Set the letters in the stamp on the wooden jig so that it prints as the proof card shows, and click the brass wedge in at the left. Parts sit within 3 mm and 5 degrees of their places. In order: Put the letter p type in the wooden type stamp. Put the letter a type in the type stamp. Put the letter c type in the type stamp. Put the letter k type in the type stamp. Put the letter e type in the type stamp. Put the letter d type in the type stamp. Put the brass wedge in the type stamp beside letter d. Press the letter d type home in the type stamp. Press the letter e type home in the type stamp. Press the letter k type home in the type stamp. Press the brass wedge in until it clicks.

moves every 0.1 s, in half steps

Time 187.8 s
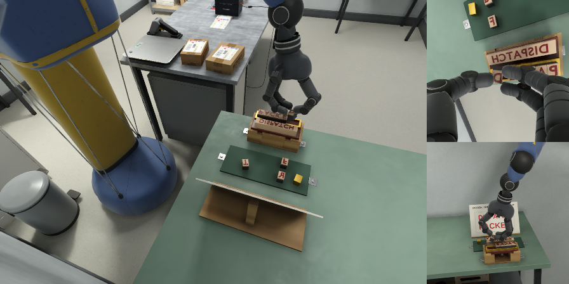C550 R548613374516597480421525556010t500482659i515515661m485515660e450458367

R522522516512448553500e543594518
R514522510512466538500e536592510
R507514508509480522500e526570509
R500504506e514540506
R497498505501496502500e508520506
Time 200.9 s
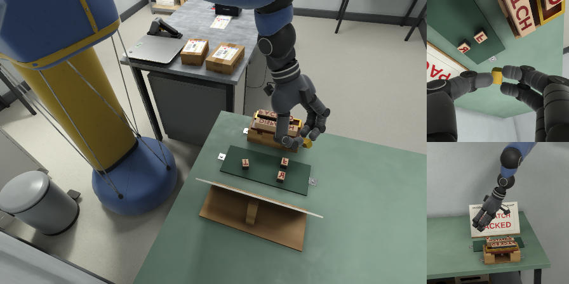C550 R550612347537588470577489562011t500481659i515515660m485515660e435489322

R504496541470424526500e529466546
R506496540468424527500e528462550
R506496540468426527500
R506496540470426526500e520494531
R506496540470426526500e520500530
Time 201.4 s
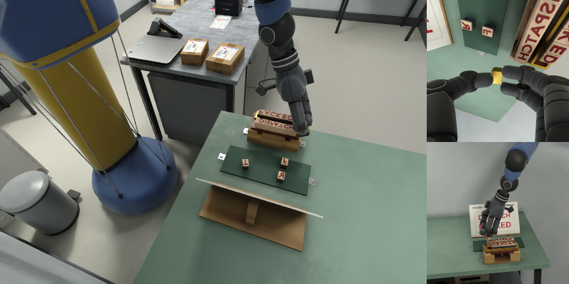C550 R552612358536588470517525595011t500481659i515515660m485515660e441480333

R505498538470424526500e519502528
R506496540470424526500e520502530
R505496538475424533500
R508498539481426539500
R511500536493428550500
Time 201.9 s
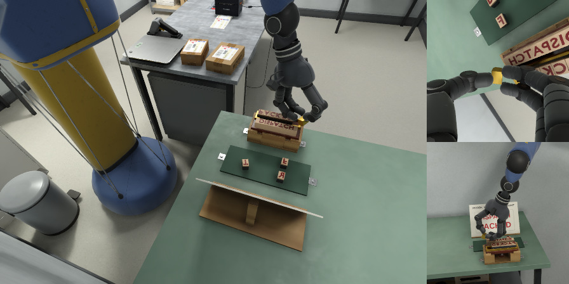C550 R553612367531591473445540573011t500481659i515515660m485515660e446477343

R510508532504434560500
R512516526512444559500e556558585
R511522522516456552500e557580589
R507520515514470538500e546582576
R504508511508484520500e532562557
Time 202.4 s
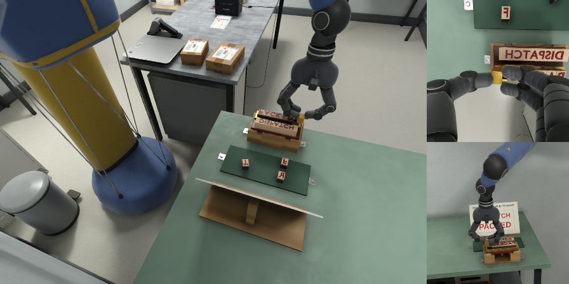C550 R555617373497599488408502540011t500481659i515515660m485515660e458489363

R497502505505494509500e515536529
R495496504501498502500
R496496499
hold
hold
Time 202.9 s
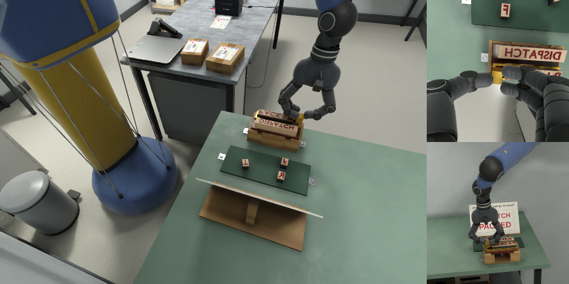C550 R555618374491599491406495535011t500481659i515515660m485515660e460492366

hold
R500498500
hold
R498498501
hold
hold
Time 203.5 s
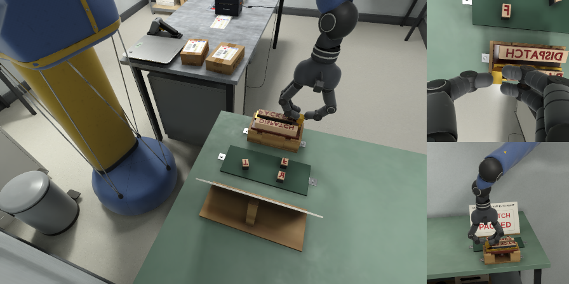C550 R555618374491599491406495535011t500481659i515515660m485515660e460492366

R496498501498500501500
R494498502
R493498504497498503500
R493498504497498503500
R494498506497500503500
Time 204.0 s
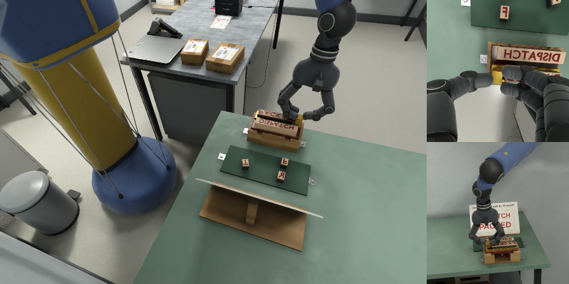C550 R554619374490599489406494534011t500481659i515515660m485515660e460492368

R493498504496500501500
R495502506492498502500
R497504505490498503500
R500504506492500502500
R499502504496500501500
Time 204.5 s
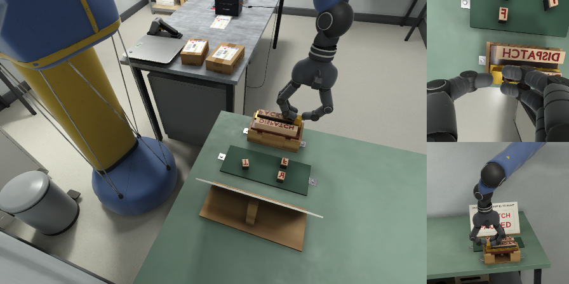C550 R554620375488598483406494534011t500481659i515515660m485515660e462493373

R499500503
R497500503
R497500503506502498500
R496500501513502496500
R496500495520502492500
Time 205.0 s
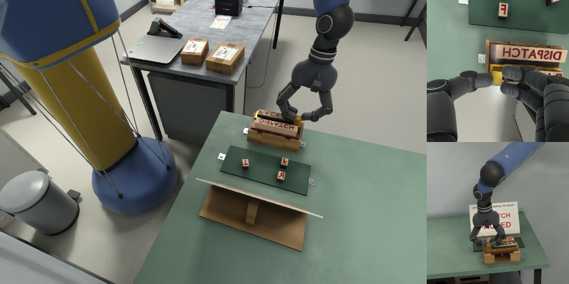C550 R554621375489599489406494535011t500481659i515515660m485515660e461494370

R494500495522502491500t500507496i500493496m500495498
R494500495519502492500
R495498497515502493500
R497496499510502497500
hold
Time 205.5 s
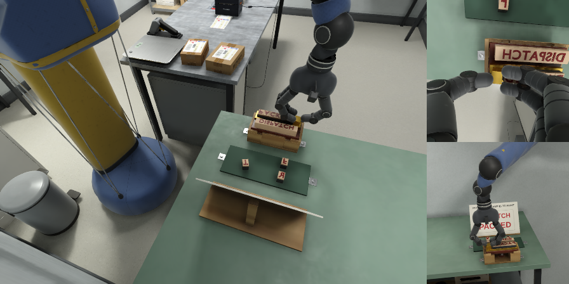C550 R553621374494600502407494535011t500481659i515515660m485515660e456493355

hold
hold
hold
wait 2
R497496503
hold
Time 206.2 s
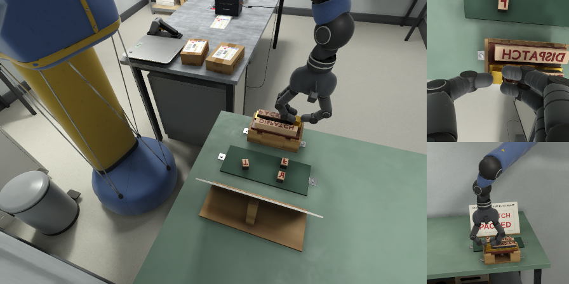C550 R553621374494600502407494535011t500481659i515515660m485515660e456493355

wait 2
Rt500504498i500496498m500498499
Rt500499500i500499500m500499500
R499498503t500498500i500502500m500502500
Rt500497500i500503500m500503500
Rt500493500i500508500m500508500
Rt500487500i500515500m500515500
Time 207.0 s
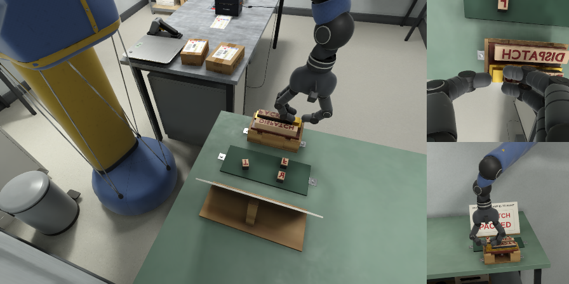C550 R553621374494600502407494535018t500478659i515518660m485518660e456493355

Rt500483504i500522508m500522508
Rt500482513i500524518m500524518
Rt500485516i500518517m500519517
Ri500515513m500516513
Ri500516508m500518508
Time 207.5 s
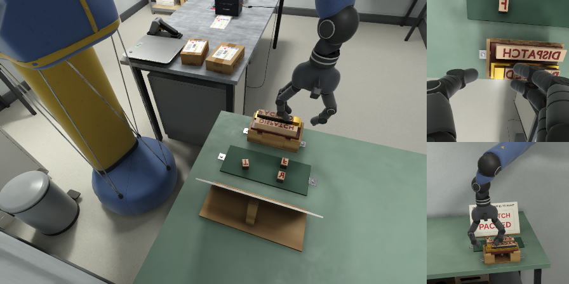C550 R554618374494600502407493536058t500454675i515535674m485534674e456492356

Ri500518507m500521507
Ri500520506m500523506
R490528507t500499499i500521504m500525504
Rt500499500i500521503m500528503
Ri500521502m500530502
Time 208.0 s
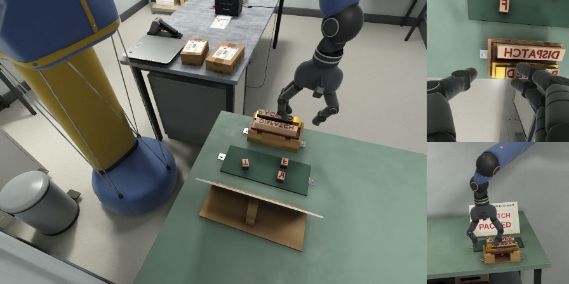C550 R555617374492600503407492536064t500452676i515543679m485535678e457492358

R488526508i500519502m500533502
R488516508i500515501m500535501
R492504509496498493500i500509500m500537500
R500488508495498491500i500502499m500540500
R516478504494500487500i500491499m500526498
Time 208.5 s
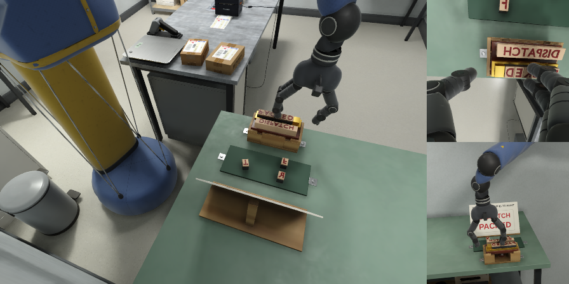C550 R555616374494600502407494535089t500452677i515561680m485566679e456491356

R532470501495500485500i500487498m500491499
R537478503495500483500i500488499m500477500
R539490503495500485500i500493499m500476500
R530502501496500489500
R517506501496500493500
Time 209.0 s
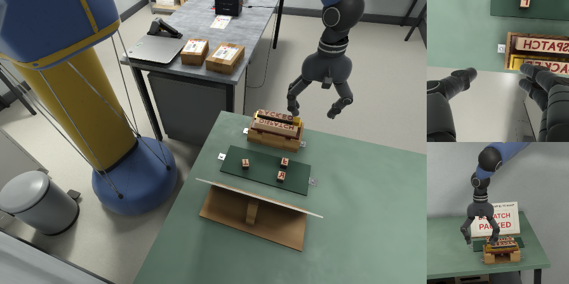C550 R564613374506600498407507535074t500452677i515547678m485549678e455489356

R505508503
R499508504499500498500m500499500
R499508503
R498508501
R499510503
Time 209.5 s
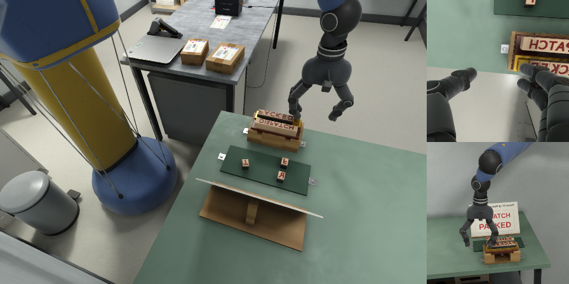C550 R565615374508600497407509535073t500452677i515547678m485547678e456491355

R499510503
R499512503
R499514503
hold
hold
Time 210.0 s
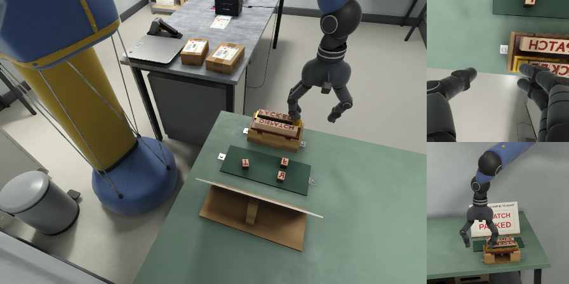C550 R565616374507600497407507536072t500452677i515546677m485547678e456492357

Ri500501502
Ri500501502
hold
R499512503
R499514503i500502503
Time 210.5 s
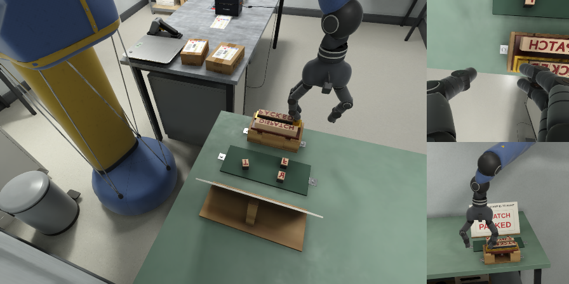C550 R565616374506600497407507536073t500452677i515546677m485547678e457492357

R499516503
R499518503
R499520503
R501522502
hold
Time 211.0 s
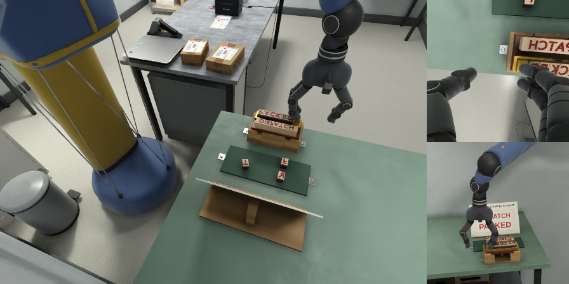C550 R565616374505600497407506536072t500452677i515546677m485547678e457493358

Ri500503503
hold
Ri500503503
hold
R499518503i500503503
R499512503
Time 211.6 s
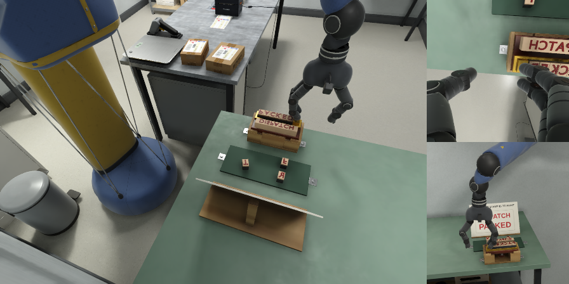C550 R565616374505600497407506536072t500452677i515546678m485547678e457493359

R497500503499500490500i500504503
R495482504498500488500
R487464504497500484500
R476444505498500480500i500501499
R464432507499500477500i500498498
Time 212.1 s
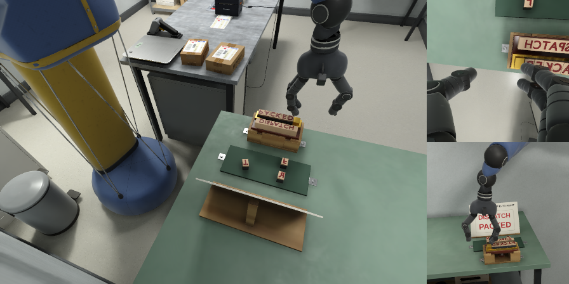C550 R562608374517598495408517536074t500452677i515549680m485547678e451485348

R457432509499500475500
R455436510499500475500i500498499e442450428
R457440509499498475500i500499499e443452436
R459444509497498476500
R461450510497500478500
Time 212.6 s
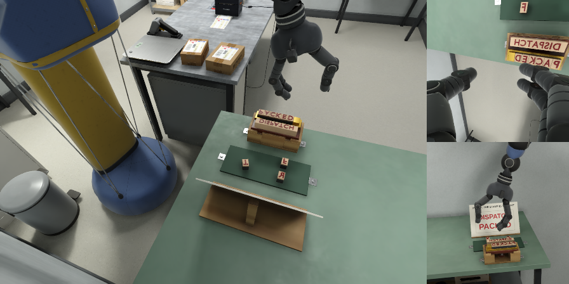C550 R551592376539592493415539534073t500452677i515546678m485547678e435470329

R467460508499500484500
R476474505501500489500
R487486506500500494500
R495494504
hold
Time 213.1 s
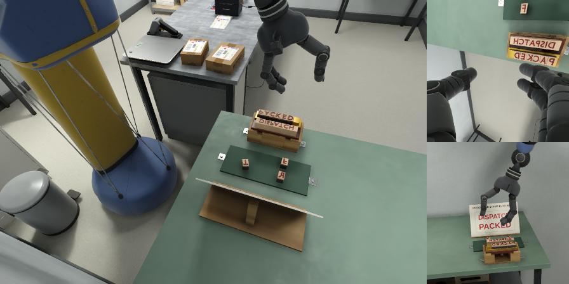C550 R547587377546588493418546534073t500452677i515546678m485547678e428467323

hold
hold
hold
hold
hold
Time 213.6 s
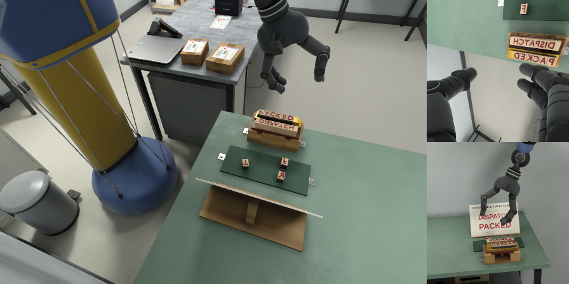C550 R547587377546588493418546534073t500452677i515546678m485547678e428467323

hold
hold
hold
hold
hold
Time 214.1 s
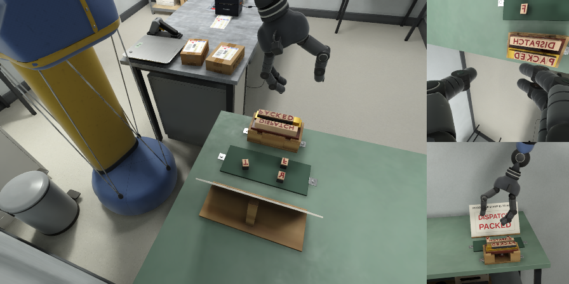C550 R547587377546588493418546534073t500452677i515546678m485547678e428467323

done
